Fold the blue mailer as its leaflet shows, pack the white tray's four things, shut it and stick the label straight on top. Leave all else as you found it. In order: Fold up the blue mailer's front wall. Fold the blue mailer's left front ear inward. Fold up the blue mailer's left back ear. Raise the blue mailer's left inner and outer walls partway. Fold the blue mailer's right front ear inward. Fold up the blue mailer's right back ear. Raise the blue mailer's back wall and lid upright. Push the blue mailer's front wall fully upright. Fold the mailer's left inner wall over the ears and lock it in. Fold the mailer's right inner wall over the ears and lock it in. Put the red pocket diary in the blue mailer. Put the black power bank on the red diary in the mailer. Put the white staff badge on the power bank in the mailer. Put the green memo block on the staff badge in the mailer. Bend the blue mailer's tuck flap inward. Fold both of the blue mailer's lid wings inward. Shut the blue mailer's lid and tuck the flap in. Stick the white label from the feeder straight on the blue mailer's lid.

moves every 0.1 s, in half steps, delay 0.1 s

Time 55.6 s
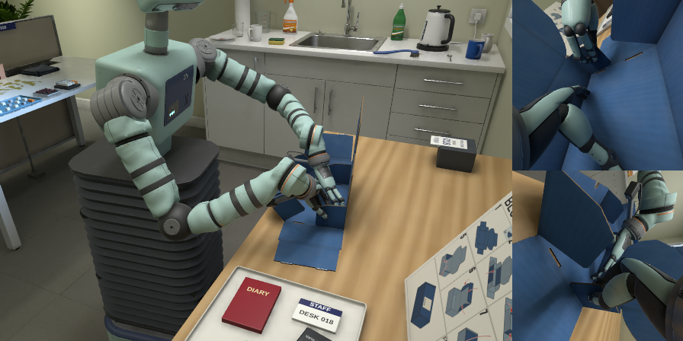C529 R545653474549586487533495594000t511532604i518541605m503544604e452644452 L549666503502600498453502588080t513531589i518390589m504390591e519614595

Rt506514495i499494497 L495470508504496502500t500488510i500512509m499512509
L490438505498486500500i500511509m500513509
L484410505494478496500t500494504i500512508m500512508
L479402507494474494500t500496502i500513507m500512506
L474406504492474493500t500496502i500516505m500513503
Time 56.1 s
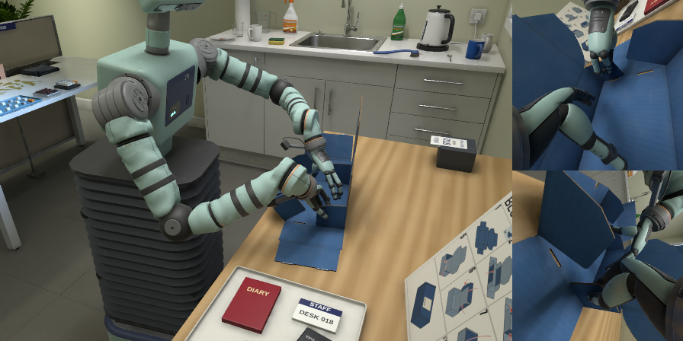C529 R545654474549586487533495594000t512531604i517541605m503544604e452644452 L547648505504600496441506581080t513519599i518408603m503408604e522608599

L454428501493470491500t500494503i500513503m500513501
L432454497493468491500t500493504i500510501m500512500
L414478494491468491500t500493503i500509500m500511500
L402496491493468491500t500489503i500503500m500505500
L400504491493468491500t500488502i500503500m500504500
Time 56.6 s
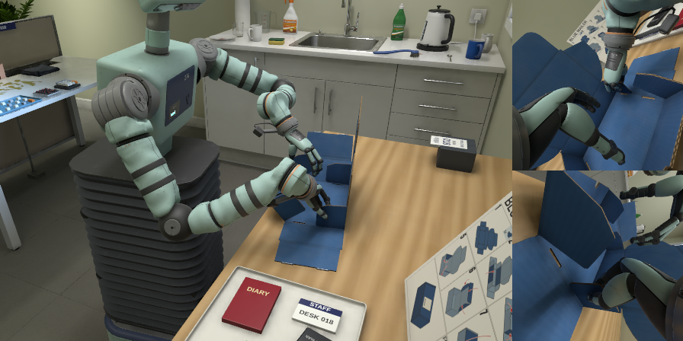C529 R545654474549586487533495594000t512531604i517541605m503544604e452644452 L528637504515598491421518559070t513508604i518425606m503426605e521612593

L406512491493470491500t500490501i500503500
L436542491494480494500t500490500
L474570494498490498500t500488501i500508500m500505500e476532492
L513566493500496500500t500502500i500500499m501500500e499500508
L541544489t500499499m500499500e513480509
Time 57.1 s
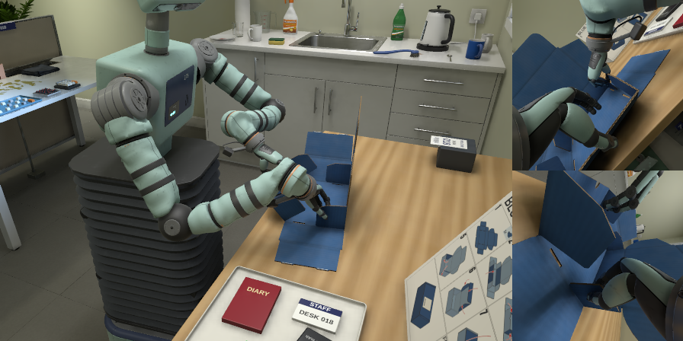C529 R545654474549586487533495594000t512532604i517541605m503544604e452644452 L516649501522597489414524544050t513493606i518431606m503430605e514623586

Rt507514495i500494497 L547508487t500492499i500505499m500502499e520472503
L545482489t500503499i500499500m500499500e520470499
L545476489t500501499e518472499
R502502500500500498500 L541480489e514474499
R498504502497500484500e481516519 L523488494t500499500e508484499
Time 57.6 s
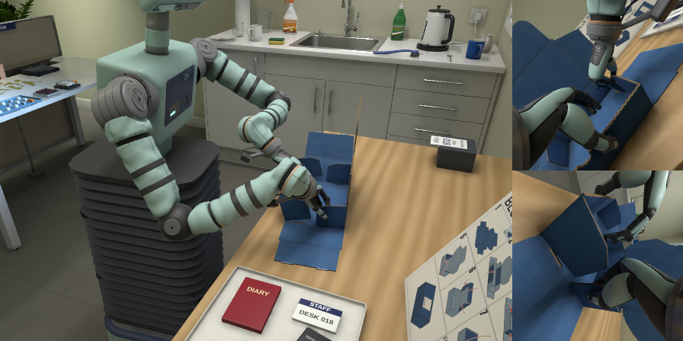C529 R545654474550586487533495594000t512531604i517541605m503544604e451644452 L529648498521597490414524544055t513496604i518428605m504428605e518616585

R492506501492500469500 L506494498t500497500
R488506501489502461500
R488506501487504459500
R488506503489502459500e439522514 Lt501496501
R490506503489502461500e446514500 Lt501495501
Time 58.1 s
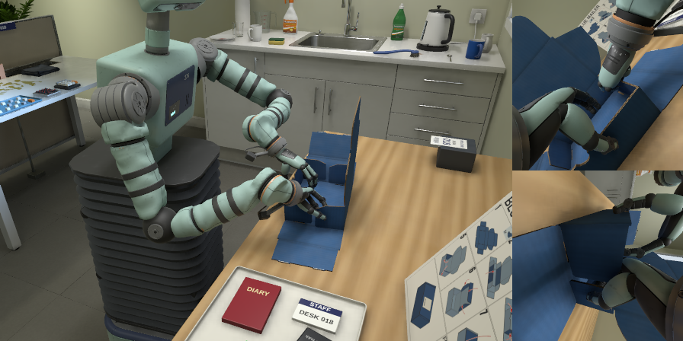C529 R543654474575562480532492594000t513531604i517541605m503544605e437651458 L530647497521597489414524544055t512496604i518428605m504428605e519615585

R494504500494502475500e468508502
hold
Lt501497500
R500506502498500498500
hold
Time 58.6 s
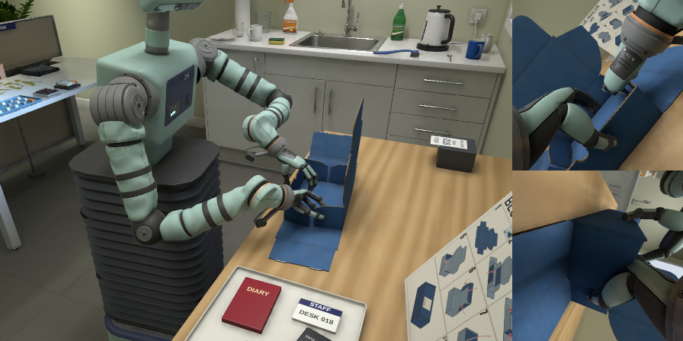C529 R543654474581554477532491594000t513531604i517541605m503544605e433652458 L530647498521597489414524544052t513493605i518428605m504428605e519615585

hold
L497468516500502500500
L500438532500506498500t500498500
L515432545502518496500t500501500
L534436557504530496500e528434584
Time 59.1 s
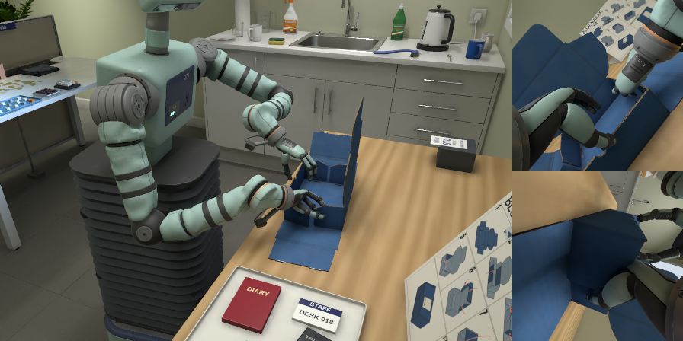C529 R543654474581554478532491594000t513531604i517541605m503544605e433652458 L530639502522597489416525548051t513491605i518428605m504428605e520613589

L542440563504536494500t500502500e519424600
L543446565506538494500
L545454569506540494500
L545464573506540494500
L542476579506542494500
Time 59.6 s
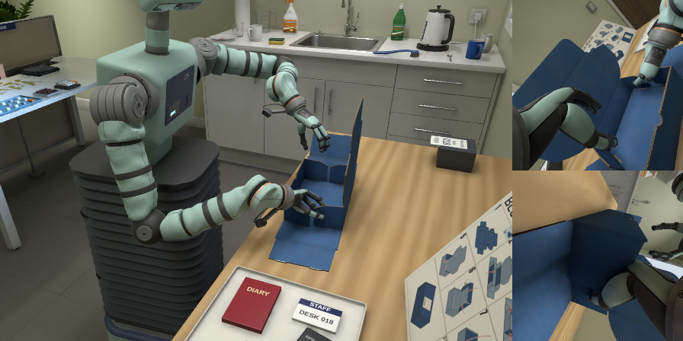C529 R543654474581554478532491594000t513531604i517541605m503544605e433652458 L542625520523596486439525576052t513493605i518428605m504428605e523594615

L540486583506544494500
L538494585506544494500
L540498585506544494500
L540498585507542492500
L540496583507542492500
